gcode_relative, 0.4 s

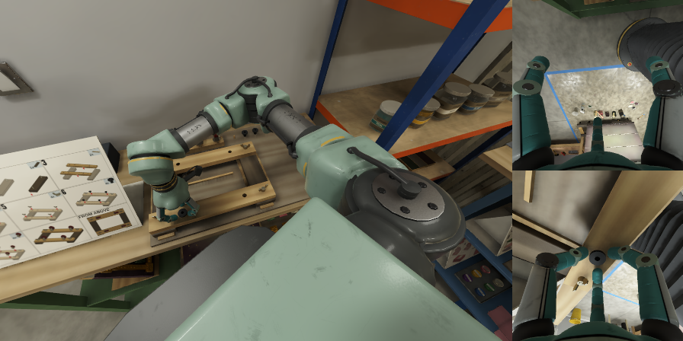R 420 -56 73, 3 3 -100, -91 41 -1, 35, tips 0 -24 146, 21 14 146, -24 14 146. L 347 397 281, 0 0 -100, 0 -100 0, 142, tips 0 82 147, 71 -41 147, -71 -41 147. Base. Head -42 52. Camera 81 -49 600, 45 -42 -79, -68 -74 0

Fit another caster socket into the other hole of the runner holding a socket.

T1 G91 G1 X22.7 Y-51.0 Z16.0 A0.0 B0.0 C0.0 S37.8
T1 M100 (index) -1.2 -1.5 -0.1
T2 G91 G1 X0.0 Y0.4 Z-0.1
